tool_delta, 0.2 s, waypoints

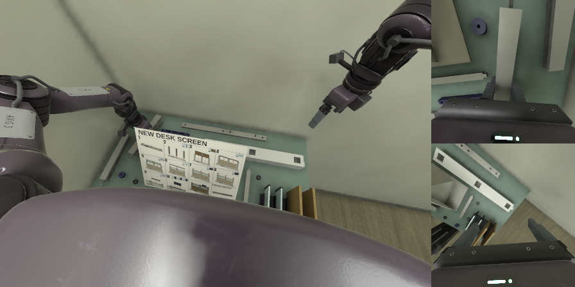R 351 414 322, 0 100 0, 87 0 50, 110. L -357 725 442, 4 100 -1, -91 3 41, 30. Base. Camera 770, 0 88 48, 100 0 0

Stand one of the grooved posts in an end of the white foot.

R500501501500500501500 L488448442508496550470 B500500500
